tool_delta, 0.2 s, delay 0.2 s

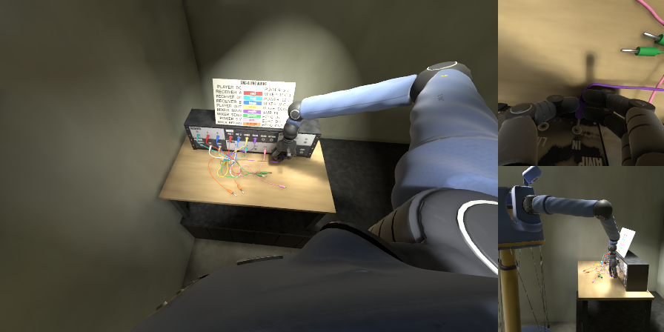R 216 807 669, 0 100 9, -100 0 2, 4, tips 0 -14 158, 15 12 159, -15 14 159. Head -19 53. Camera 854, 1 80 60, 100 -1 0

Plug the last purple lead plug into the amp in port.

R484498502500500500496t500518487i500485491m500483490 E501500
